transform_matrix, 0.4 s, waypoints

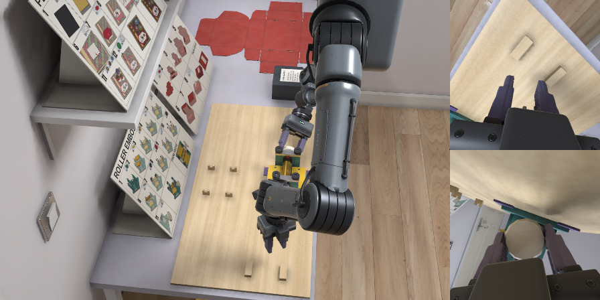R 141 -127 53, 24 88 -42, -87 0 -50, 54. L 153 304 117, 0 0 -100, 87 50 0, 32. Base. Camera 108 1310 1498, 12 -70 -71, -99 -14 -3
right matrix: 0.434 -0.869 0.239 0.141 -0.482 0.000 0.876 -0.127 -0.761 -0.496 -0.419 0.053; gripper: 0.054
left matrix: -0.498 0.867 0.004 0.153 0.867 0.498 0.003 0.304 0.001 0.005 -1.000 0.117; gripper: 0.032
base: 0.000 0.000 0.000

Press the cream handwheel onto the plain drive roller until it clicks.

right matrix: 0.433 -0.869 0.241 0.140 -0.482 0.003 0.876 -0.118 -0.762 -0.495 -0.417 0.052; gripper: 0.045
left matrix: -0.490 0.872 0.004 0.153 0.872 0.490 0.004 0.304 0.002 0.005 -1.000 0.117
